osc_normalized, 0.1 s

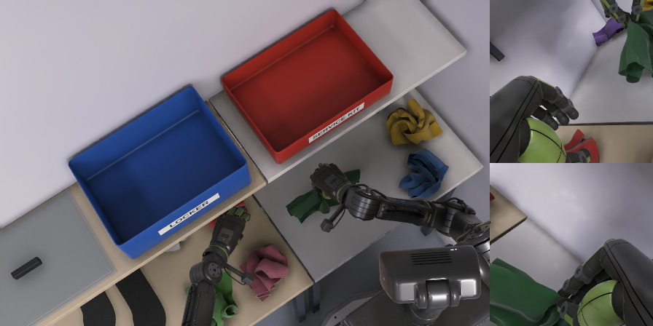R 463 -57 126, 26 2 -96, 96 11 27, 0, tips 16 34 123, 21 47 124, 4 44 124, -12 48 119, -28 87 110. L 494 176 106, 24 -35 -91, -52 74 -42, 38, tips 15 -20 124, 20 -73 126, 4 -73 125, -12 -73 122, -27 -76 109. Base. Camera -57 321 1932, 36 -13 -92, -55 -83 -10

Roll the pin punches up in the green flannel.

[0.000, 0.000, 0.000, 0.000, 0.000, 0.000, 1.00, 0.000, 0.000, 0.000, 0.000, 0.000, 0.000, 0.000, 0.000, 0.000, 0.000, 0.000, 0.000, 0.000, 0.000, 0.000, 0.000, 0.000, 0.000, 0.000, 0.000, 0.000, 0.20, 0.000, 0.000, 0.000, 0.000, 0.000, 0.000, 0.000, 0.000, 0.000, 0.000, 0.000, 0.000, 0.000, 0.000, 0.000, 0.000, 0.000, 0.000]
